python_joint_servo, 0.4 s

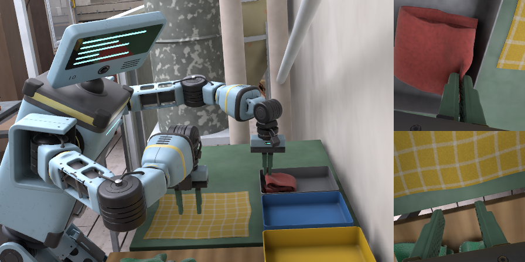R joints 108 48 -77 125 88 -98 -13, 410 -193 98, -1 1 -100, 100 -1 -1, 40. L joints 123 14 -103 57 102 -84 -48, 634 125 68, -6 1 -100, -100 0 6, 4. Torso joints 373. Base. Camera 599 -1442 720, -11 95 -30, 99 9 -9
right.servo_j([1.893, 0.845, -1.338, 2.189, 1.531, -1.714, -0.231])
right.gripper.move(0.040)
left.servo_j([2.145, 0.246, -1.802, 0.994, 1.773, -1.471, -0.846])
left.gripper.move(0.004)
torso.move(0.373)
base.move(0.000, 0.000, 0.000)

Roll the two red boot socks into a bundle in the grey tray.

right.servo_j([1.893, 0.846, -1.338, 2.190, 1.531, -1.714, -0.230])
left.servo_j([2.096, 0.219, -1.799, 0.933, 1.767, -1.470, -0.879])
left.gripper.move(0.018)
